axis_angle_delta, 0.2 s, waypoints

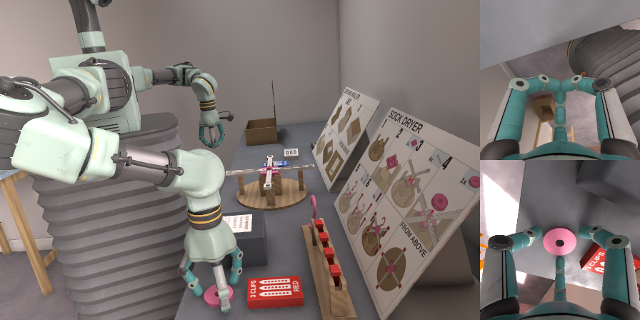R 192 -501 15, 0 0 -100, 87 -49 0, 66, tips 0 -40 147, 36 21 146, -35 21 146. L 347 179 109, 0 0 -100, -16 -99 0, 0, tips 0 8 133, 7 -3 133, -7 -3 134. Base. Camera 138 -1005 431, 24 92 -31, 95 -29 -12

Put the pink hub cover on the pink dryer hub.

right position: 0.0 0.0 -0.1; rotation: 0.91 0.42 0.04 0.2; gripper: 5.7; thumb: 0.0 0.5 0.0; index: -0.4 -0.2 0.0; middle: 0.3 -0.2 0.0
left position: 0.0 0.0 0.0; gripper: 0.0; thumb: 0.0 -0.3 -0.2; index: -0.5 0.3 -0.3; middle: 0.5 0.2 -0.3
base: 0.0 0.0 0.0
